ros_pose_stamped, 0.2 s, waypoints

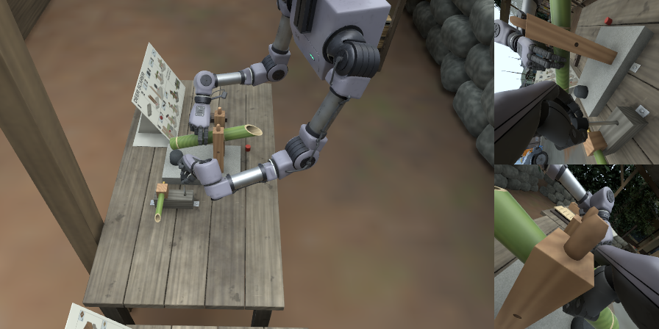R 420 -68 189, 7 12 -99, 36 92 13, 44, tips 15 15 125, 23 73 125, 5 74 125, -12 43 56, -28 40 51. L 533 88 168, 54 -17 -82, 31 95 0, 20, tips 15 -27 125, 22 -62 126, 5 -61 126, -11 -40 66, -27 -38 59. Base. Camera 646 1003 1327, -23 -60 -76, -95 31 5
right_pose: {position: {x: 0.4197, y: -0.0679, z: 0.1894}, orientation: {x: 0.186, y: 0.980, z: 0.064, w: 0.024}}
right_gripper: {position: 0.0438}
right_thumb: {thumb_x: 0.0146, thumb_y: 0.0150, thumb_z: 0.1245}
right_index: {index_x: 0.0228, index_y: 0.0732, index_z: 0.1254}
right_middle: {middle_x: 0.0050, middle_y: 0.0743, middle_z: 0.1250}
right_ring: {ring_x: -0.0118, ring_y: 0.0427, ring_z: 0.0557}
right_little: {little_x: -0.0277, little_y: 0.0401, little_z: 0.0509}
left_pose: {position: {x: 0.5335, y: 0.0881, z: 0.1677}, orientation: {x: 0.149, y: 0.943, z: -0.044, w: 0.295}}
left_gripper: {position: 0.0199}
left_thumb: {thumb_x: 0.0148, thumb_y: -0.0268, thumb_z: 0.1246}
left_index: {index_x: 0.0218, index_y: -0.0619, index_z: 0.1258}
left_middle: {middle_x: 0.0050, middle_y: -0.0614, middle_z: 0.1255}
left_ring: {ring_x: -0.0113, ring_y: -0.0403, ring_z: 0.0662}
left_little: {little_x: -0.0271, little_y: -0.0378, little_z: 0.0590}
base: {forward: 0.0000, left: 0.0000, turn_left: 0.000}

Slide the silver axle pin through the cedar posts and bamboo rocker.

right_pose: {position: {x: 0.4197, y: -0.0679, z: 0.1709}, orientation: {x: 0.187, y: 0.980, z: 0.064, w: 0.025}}
right_gripper: {position: 0.0290}
right_thumb: {thumb_x: 0.0197, thumb_y: 0.0612, thumb_z: 0.1074}
right_index: {index_x: 0.0209, index_y: 0.0484, index_z: 0.1183}
right_middle: {middle_x: 0.0050, middle_y: 0.0516, middle_z: 0.1168}
right_ring: {ring_x: -0.0116, ring_y: 0.0427, ring_z: 0.0556}
right_little: {little_x: -0.0273, little_y: 0.0394, little_z: 0.0513}
left_pose: {position: {x: 0.5336, y: 0.0881, z: 0.1676}, orientation: {x: 0.149, y: 0.943, z: -0.044, w: 0.295}}
left_gripper: {position: 0.0038}
left_thumb: {thumb_x: 0.0168, thumb_y: -0.0447, thumb_z: 0.1186}
left_index: {index_x: 0.0213, index_y: -0.0540, index_z: 0.1227}
left_middle: {middle_x: 0.0050, middle_y: -0.0549, middle_z: 0.1220}
left_ring: {ring_x: -0.0113, ring_y: -0.0403, ring_z: 0.0642}
left_little: {little_x: -0.0272, little_y: -0.0378, little_z: 0.0581}
base: {forward: -0.0001, left: -0.0002, turn_left: 0.000}
